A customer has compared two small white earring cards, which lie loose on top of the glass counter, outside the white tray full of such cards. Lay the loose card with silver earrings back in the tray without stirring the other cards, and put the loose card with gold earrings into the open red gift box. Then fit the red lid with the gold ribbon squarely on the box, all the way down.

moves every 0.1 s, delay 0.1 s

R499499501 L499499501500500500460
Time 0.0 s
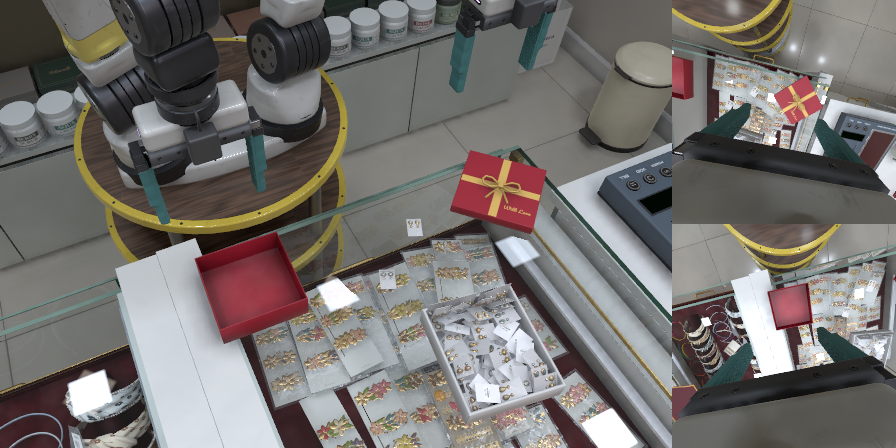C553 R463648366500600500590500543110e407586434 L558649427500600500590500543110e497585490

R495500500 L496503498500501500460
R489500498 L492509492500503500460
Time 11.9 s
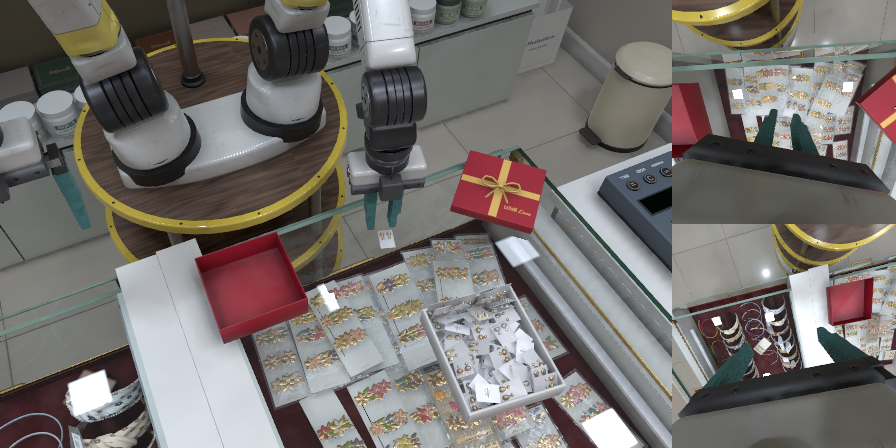C553 R413648350500600500590500543110e397585437 L515703398500600501598499518024e502588471

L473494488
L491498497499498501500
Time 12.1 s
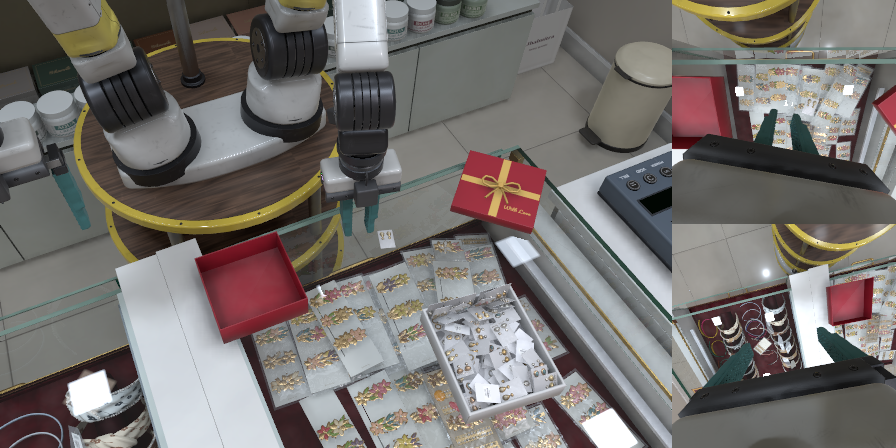C553 R413648350500600500590500543110e397585437 L509702395501600501598499521024e501588470

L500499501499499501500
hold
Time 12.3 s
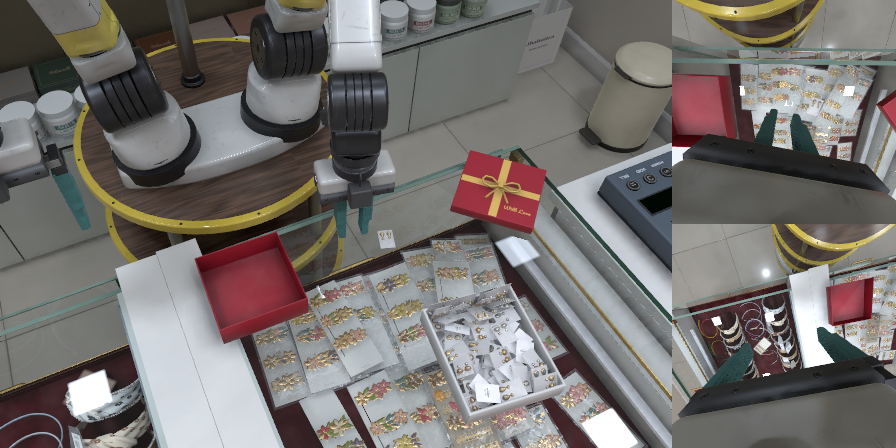C553 R413648350500600500590500543110e397585437 L508702395500600500597500522024e501588470

hold
L505503503500501500517
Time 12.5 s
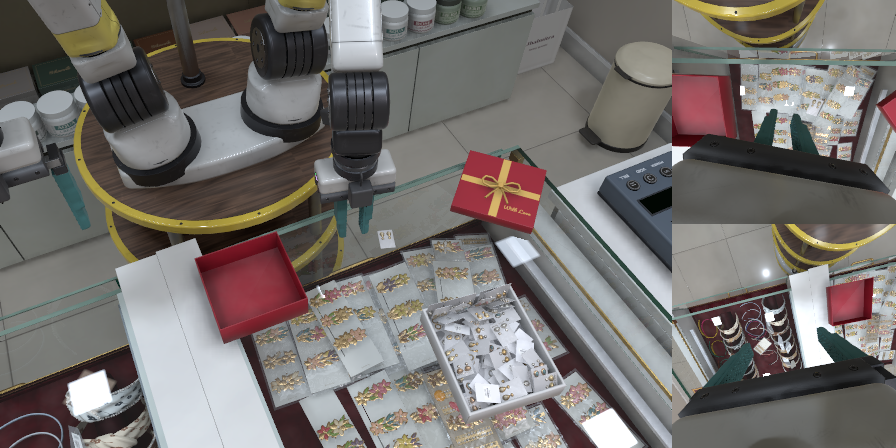C553 R413648350500600500590500543110e397585437 L508702395500600500598500522024e501588470

L511507507500502500500
L519512511500504500500
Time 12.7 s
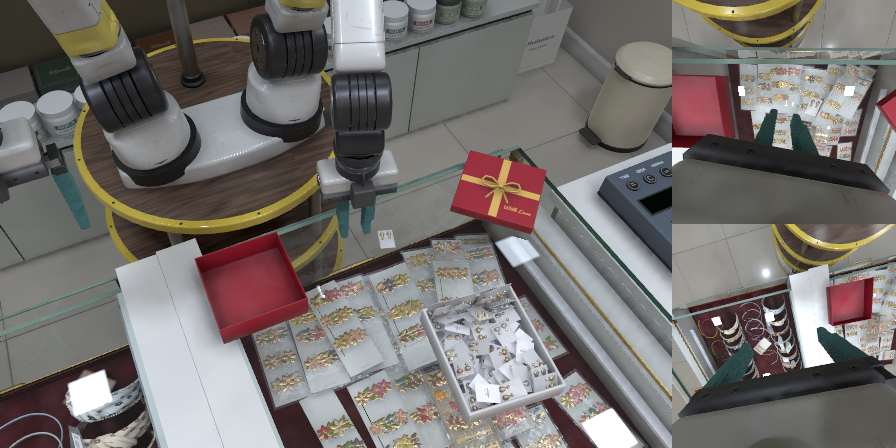C553 R413648350500600500590500543110e397585437 L510703395500600500598500521024e501588470

L525517513499505500500
L526520514500504500500
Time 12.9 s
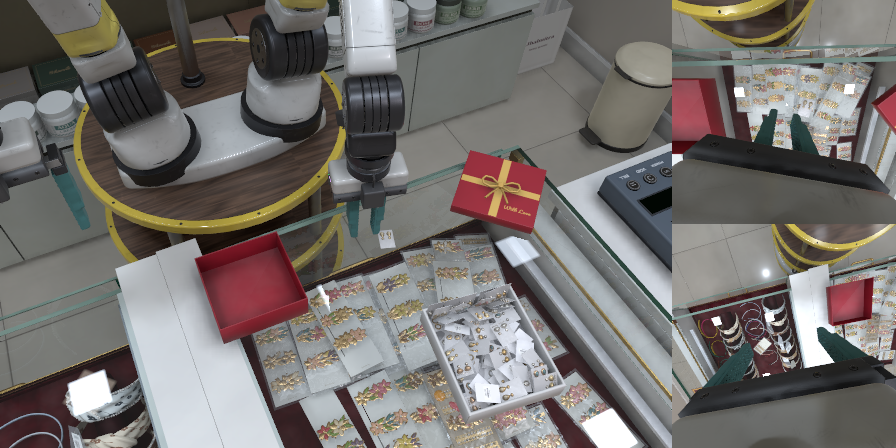C553 R413648350500600500590500543110e397585437 L514706398500600500598500518028e502588470

L523520512500503500500
L515517508
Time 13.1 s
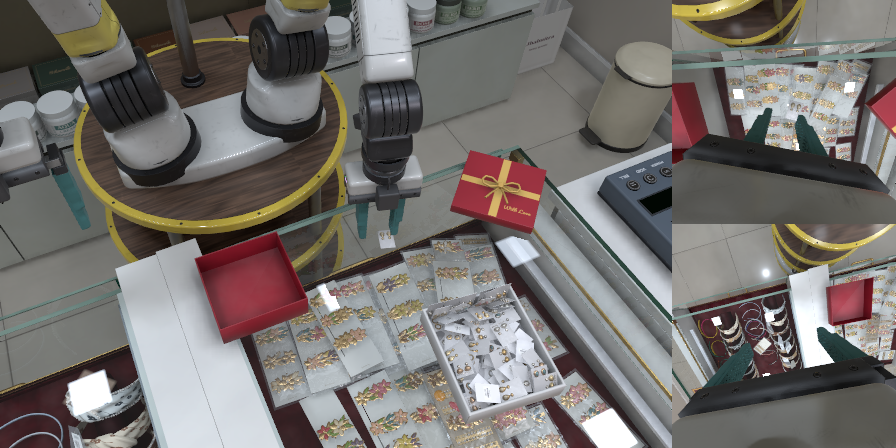C553 R413648350500600500590500543110e397585437 L521712401499600500599501515041e506589468

L507512504
L502506503
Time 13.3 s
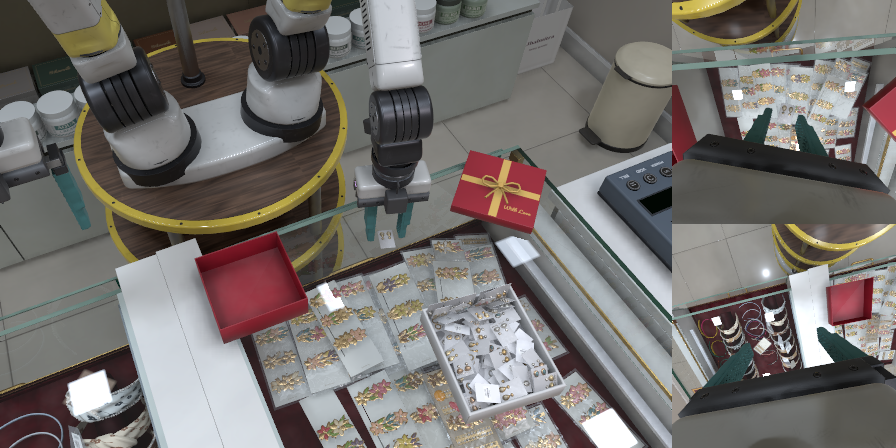C553 R413648350500600500590500543110e397585437 L523714402499600500599501514041e506589468

hold
hold
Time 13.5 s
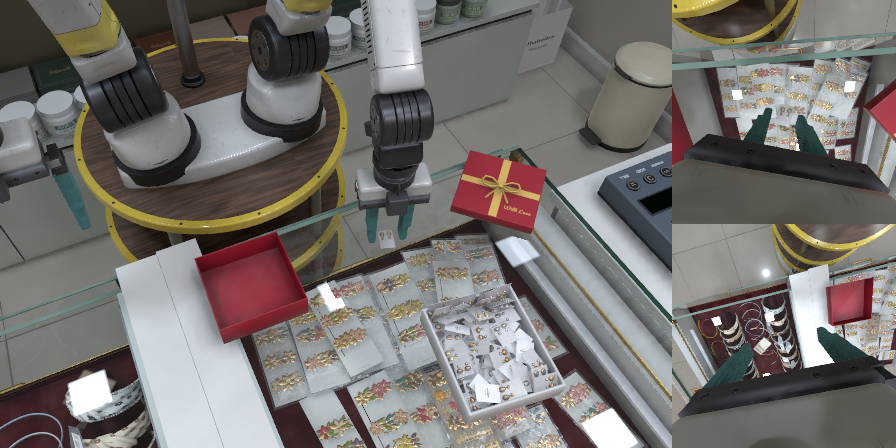C553 R413648350500600500590500543110e397585437 L523715402500600500599500514041e507590467

hold
L500503501500502500500
L500506502500504499500
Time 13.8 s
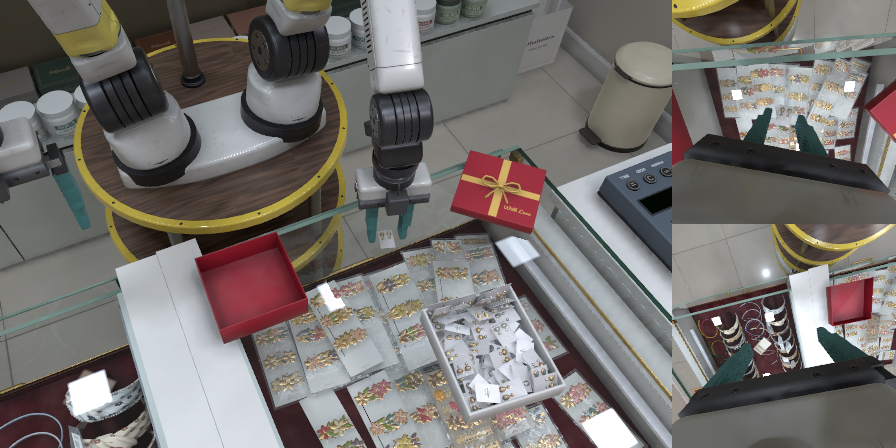C553 R413648350500600500590500543110e397585437 L523715402500600500599500514041e507590467

L500506502
L500504501
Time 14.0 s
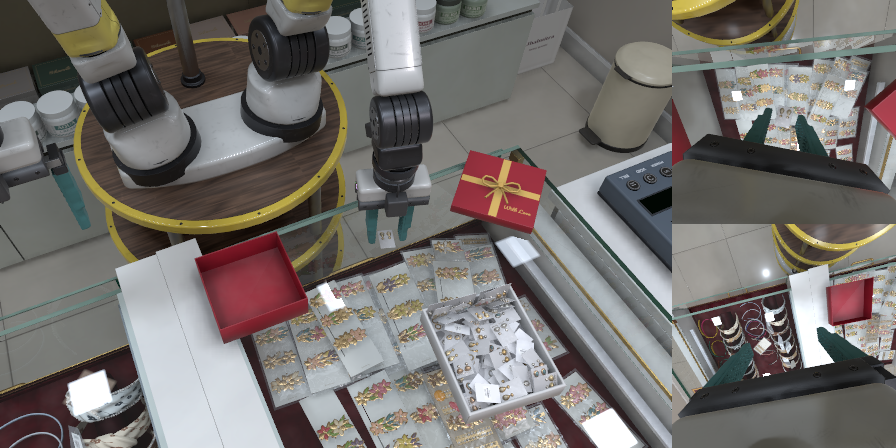C553 R413648350500600500590500543110e397585437 L523717402500600500599500511041e507590466

hold
hold
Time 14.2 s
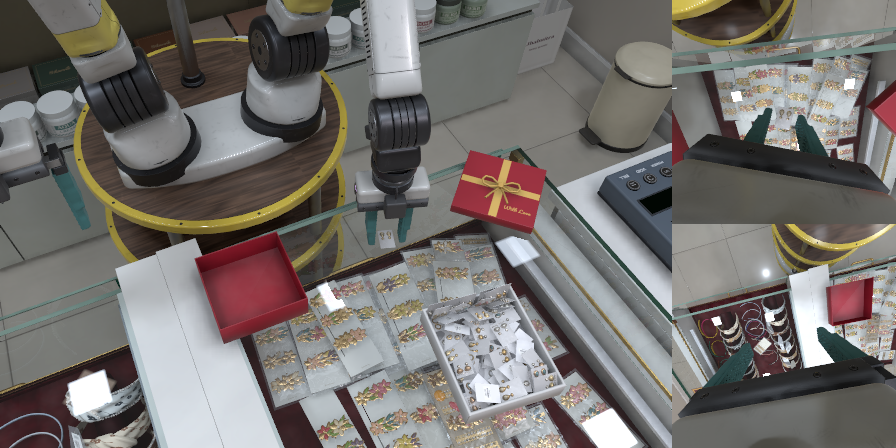C553 R413648350500600500590500543110e397585437 L523718402500600500599499511041e508590466

L500500501500500500483
hold
hold
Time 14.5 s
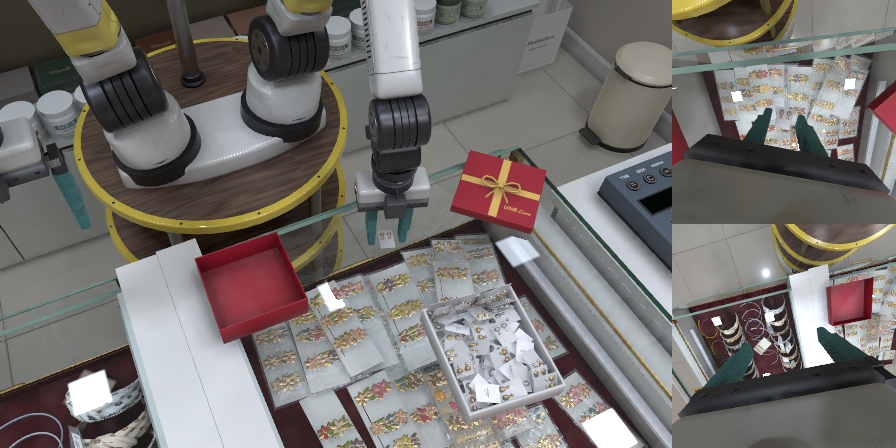C553 R413648350500600500590500543110e397585437 L523718402500600500599500511041e508590466

hold
hold
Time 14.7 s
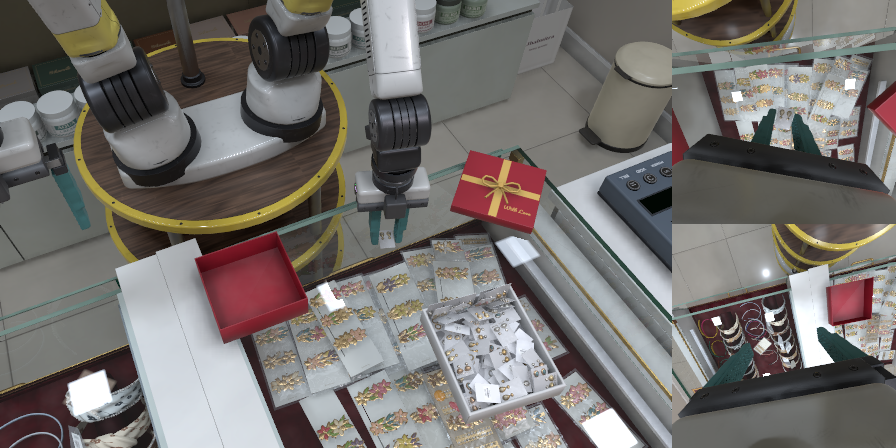C553 R413648350500600500590500543110e397585437 L523718402500600500599500511025e508590466

hold
L498493500500499500500
L493486497500497500500
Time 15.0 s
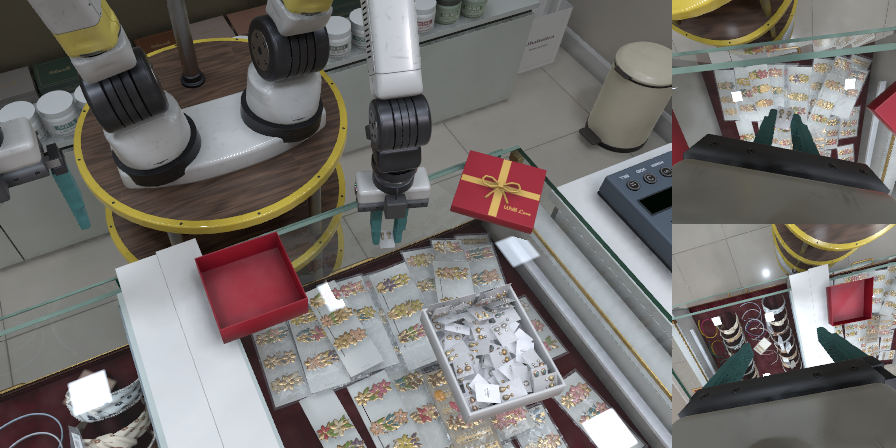C553 R413648350500600500590500543110e397585437 L523718402500600500599500511025e507590466

L482480492500495500500
L472477487500494500500
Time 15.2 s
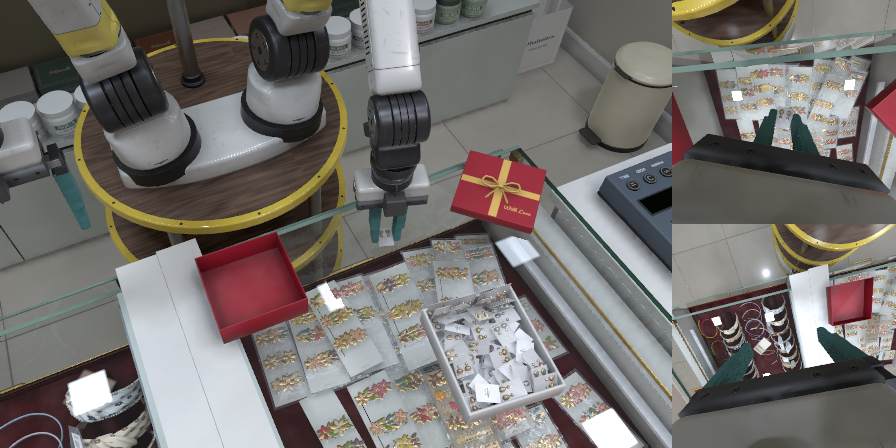C553 R413648351500600500590500543110e397585437 L521714401500600500599500514025e505589468

L464478483500494500500
L460480481500493500500
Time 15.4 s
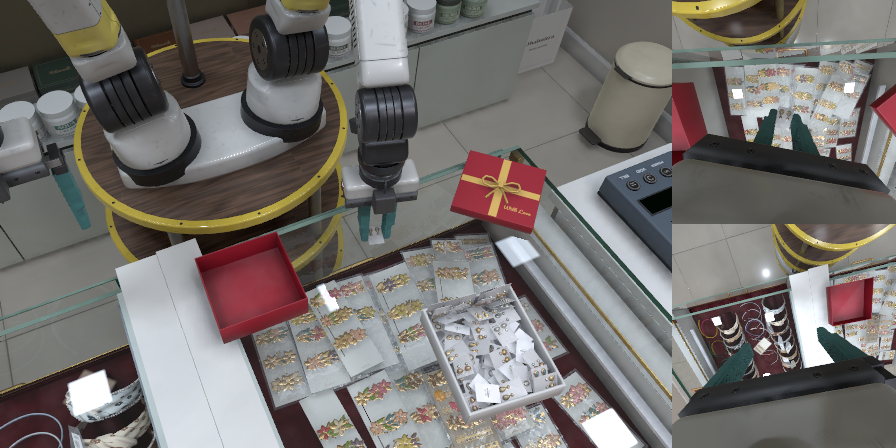C553 R413648351500600500590500543110e397585437 L514709397500600500598500519025e503588468

L459483480500493500500
L458486480500494500500
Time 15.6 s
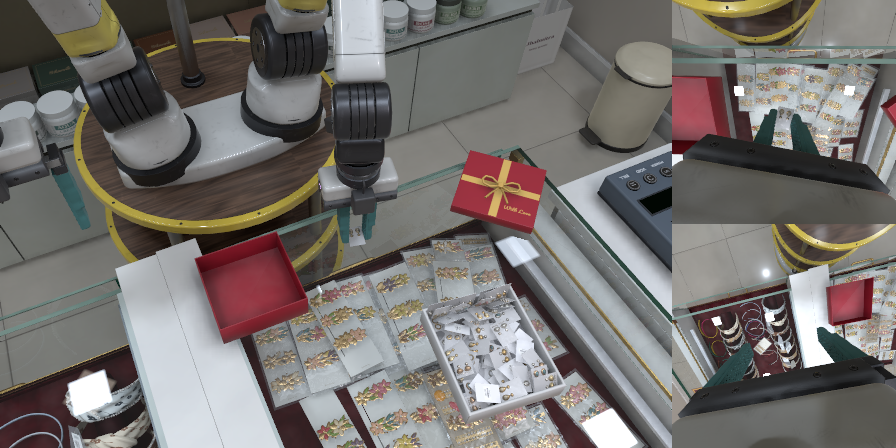C553 R413648350500600500590500543110e397585437 L507706394500600500597499523025e501588467

L457489480500494500500
L457490480499493501500
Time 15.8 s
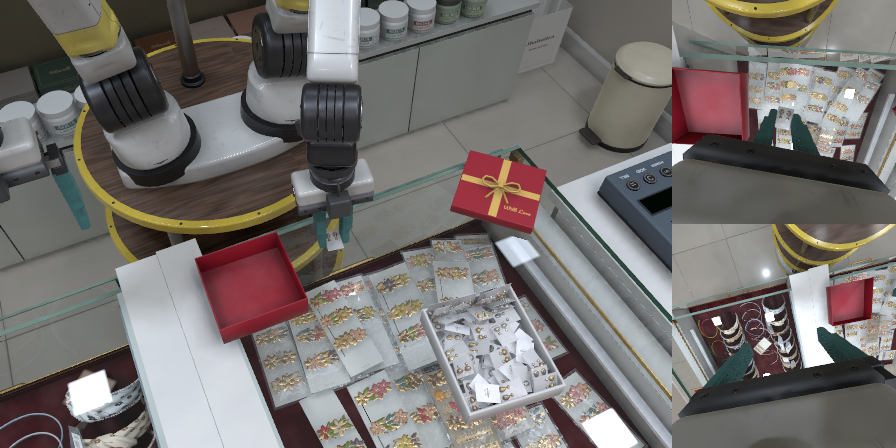C553 R413648350500600500590500543110e397585437 L496702388501600501596499528025e498589463

L457492479499493501500
L457495479500494500500
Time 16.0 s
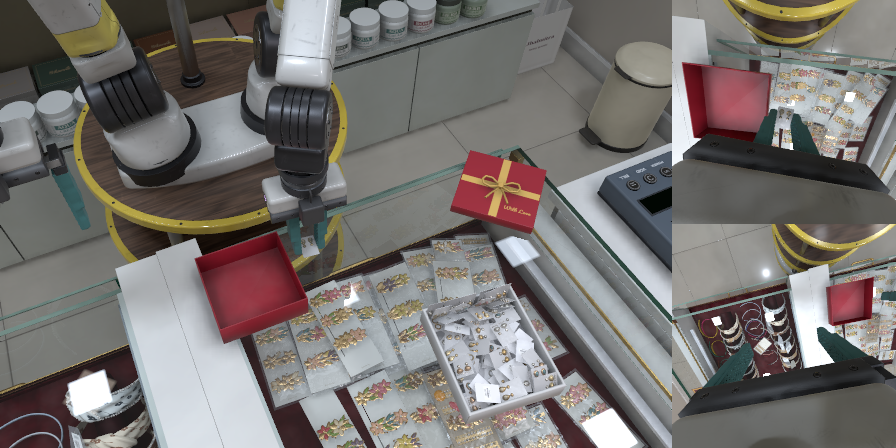C553 R413648350500600500590500543110e397585437 L486700384500600500594500534025e496589459

L460499481500495500500
L465503484
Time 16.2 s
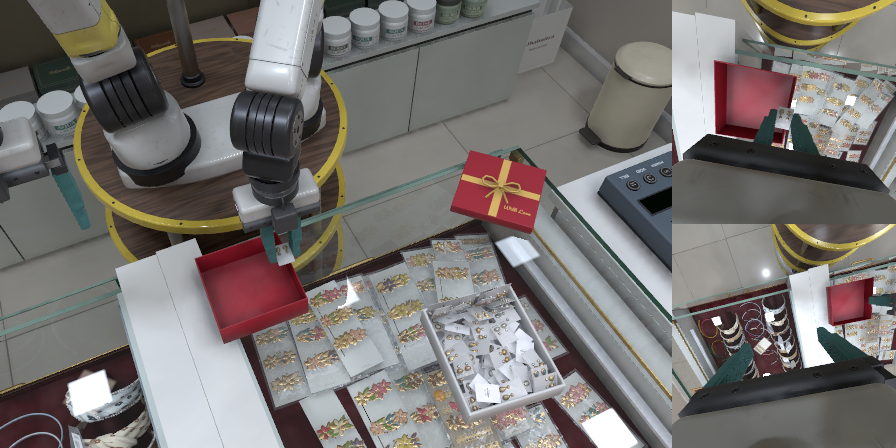C553 R413648350500600500590500543110e397585437 L479699380501600500593499537025e495590456

L477507490499498501500
L489509495
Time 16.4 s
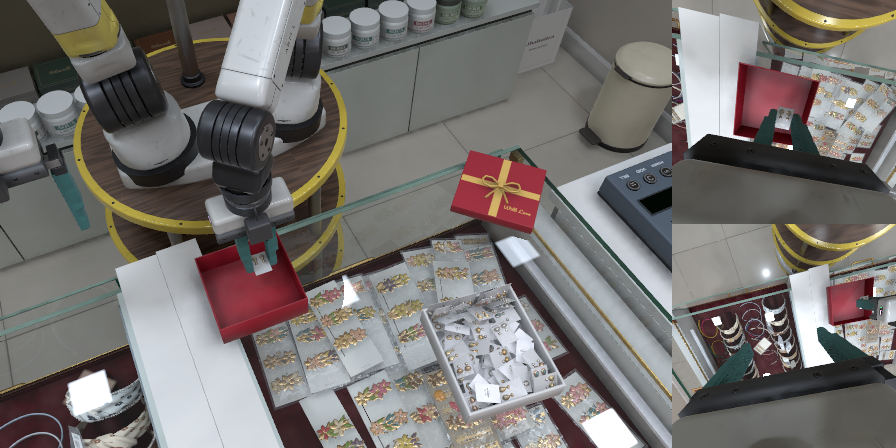C553 R413648350500600500590500543110e397585437 L471700376501600500592499539025e492591451

L497506499
hold
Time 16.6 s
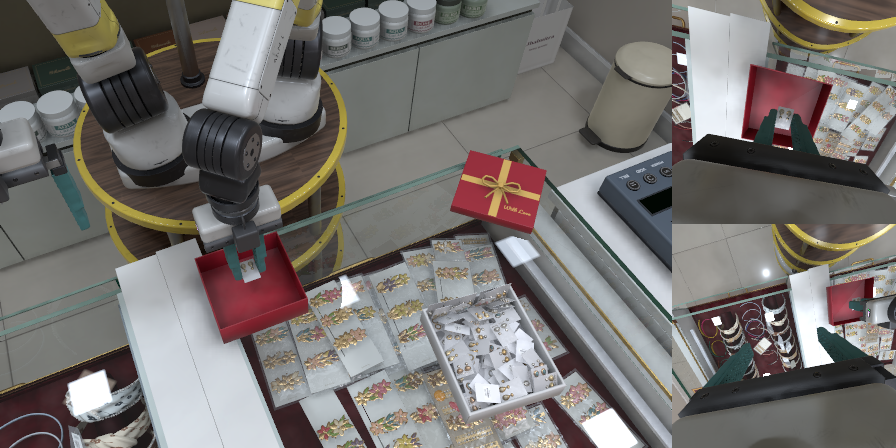C553 R412648350500600500590500543110e397585437 L468702375500600500591500541025e491592449

L500499502
hold
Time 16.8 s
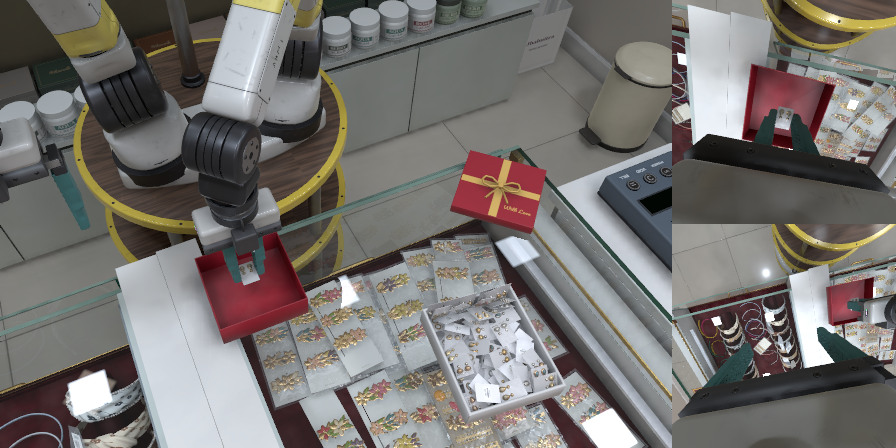C553 R412648350500600500590500543110e397585437 L467702375500600500591500540025e491592449

L500500501
L501507501
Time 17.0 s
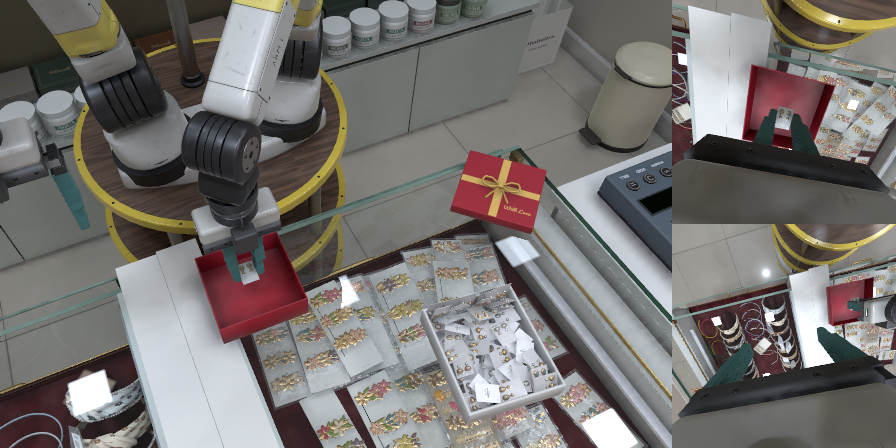C553 R412648350500600500590500543110e397585437 L467702375500600500591500540025e491592449

L501515502
L501524502
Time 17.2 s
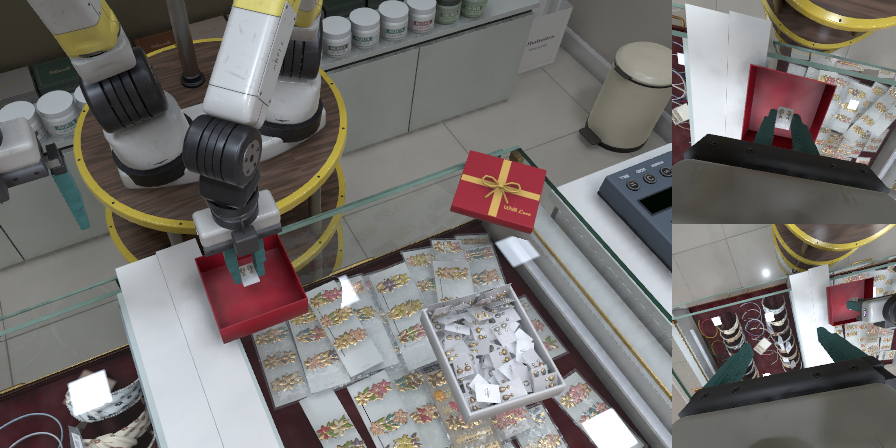C553 R412648350500600500590500543110e397585437 L468705375500600500591500540025e491593448

L500529502
L500525501
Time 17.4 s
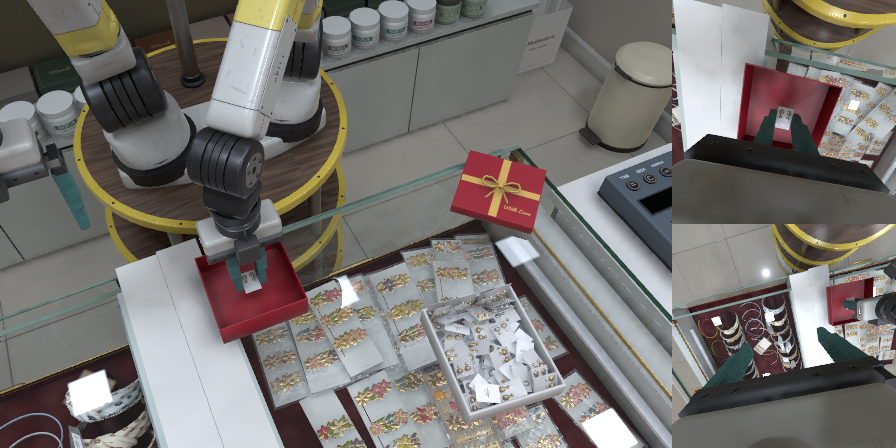C553 R413648350500600500590500543110e397585437 L468711375500600500591500540025e491594446

L501516501500500500508
L501507502
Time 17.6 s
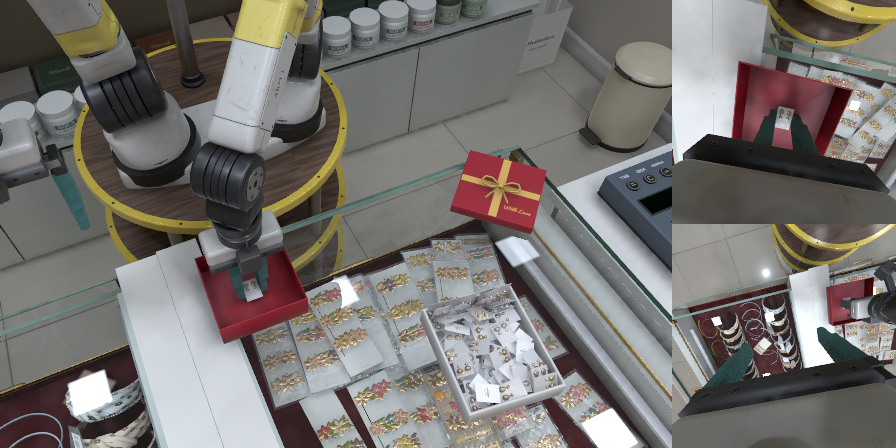C553 R413648350500600500590500543110e397585437 L468716375500600500591500540025e491595443

hold
L500499501
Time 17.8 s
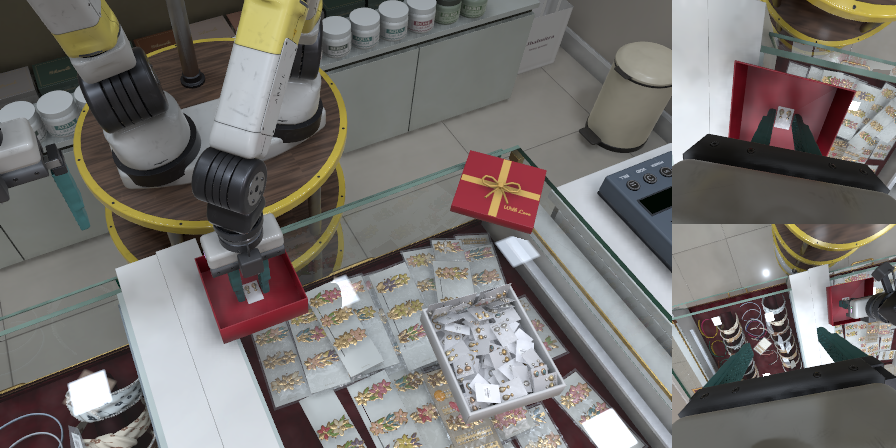C553 R413648350500600500590500543110e397585437 L468717375500600500591500540033e491596442

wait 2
L500491501500502500500
L502481502500505500500
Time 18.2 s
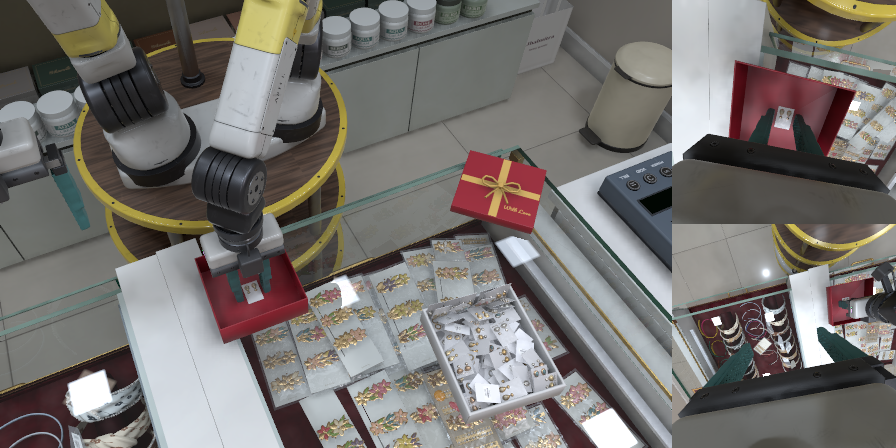C553 R412648350500600500590500543110e397585437 L468717375500600500592500540033e491596442

L510472506500507500500
L519468511500508500540
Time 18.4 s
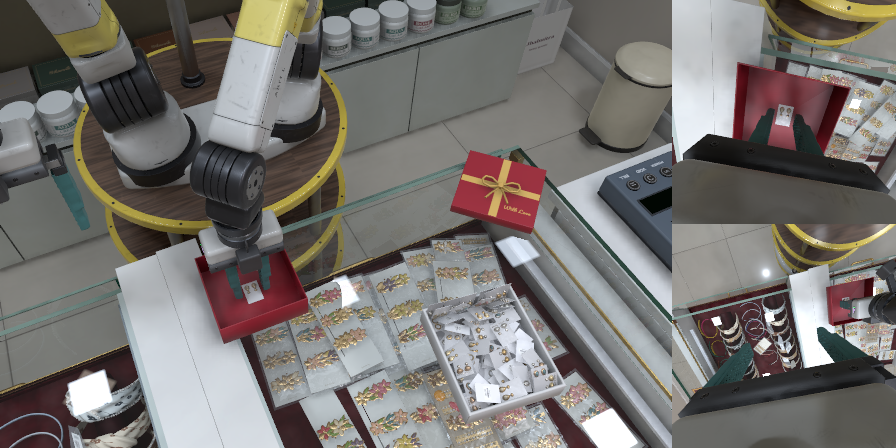C553 R412648350500600500590500543110e397585437 L468713375500600500593500537033e491595444

L531473517500509500540
L542482522500509500540
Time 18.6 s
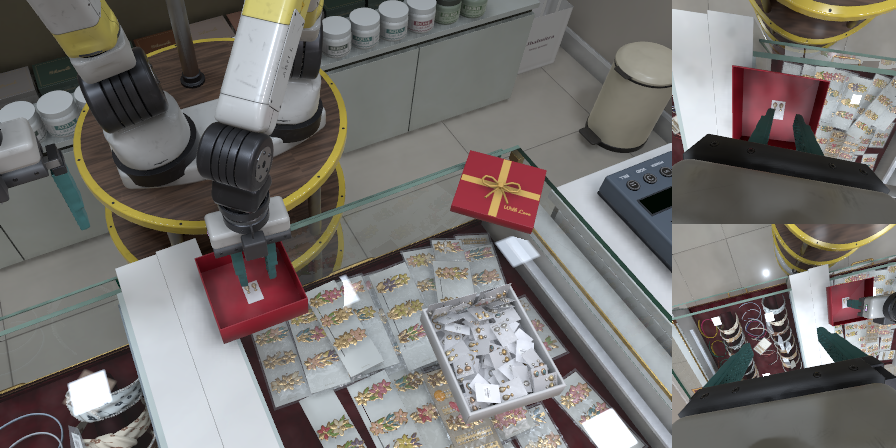C553 R412648350500600500590500543110e397585437 L474705378500600500596500530033e495591453

L546488524500509500540
L547491525501509500540
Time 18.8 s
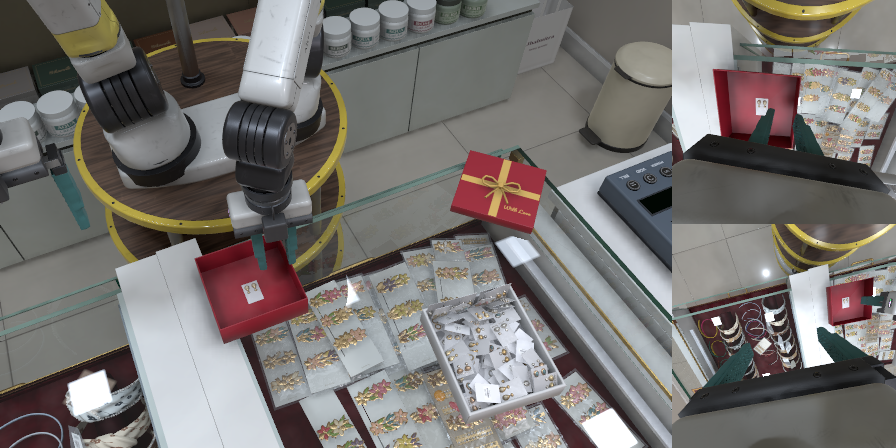C553 R413648350500600500590500543110e397585437 L484701382500600500597500523037e497589460

L547493524501509500537
L547494524500509499500
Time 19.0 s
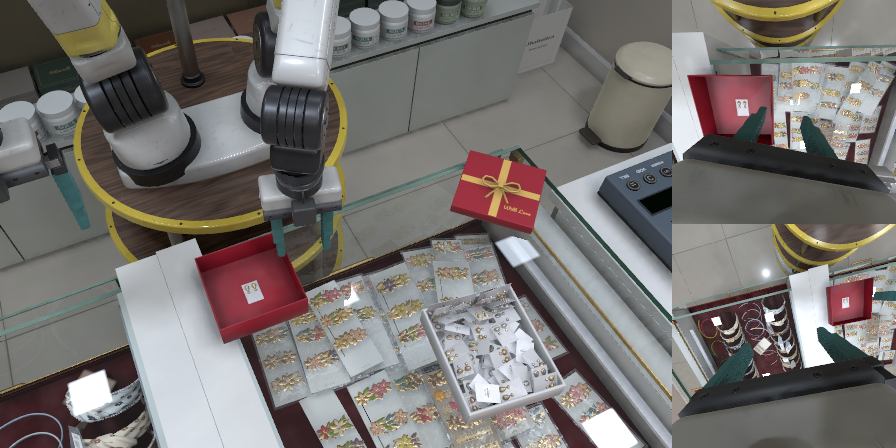C553 R413648350500600500590500543110e397585437 L491700386500600500598500517070e498589463

L547494524500509499500
L547495525500509500500
